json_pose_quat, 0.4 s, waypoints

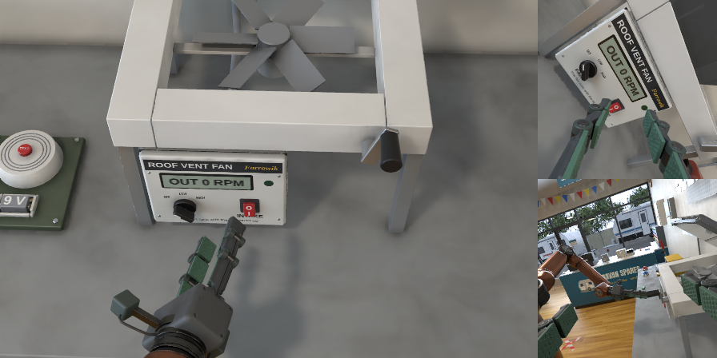R 523 -64 483, -13 99 -7, 99 12 -2, 138. L 472 484 173, 95 -15 -26, 8 -69 72, 50. Camera -46 387 1010, 60 3 -80, 4 -100 -1
{"right": {"position": [0.523, -0.064, 0.483], "rotation": [0.515, -0.489, -0.545, -0.446], "gripper": 0.138}, "left": {"position": [0.472, 0.484, 0.173], "rotation": [0.293, 0.747, 0.266, 0.534], "gripper": 0.050}}

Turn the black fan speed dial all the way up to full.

{"right": {"rotation": [0.516, -0.488, -0.545, -0.446]}, "left": {"position": [0.498, 0.547, 0.110], "rotation": [0.300, 0.655, 0.297, 0.627], "gripper": 0.046}}
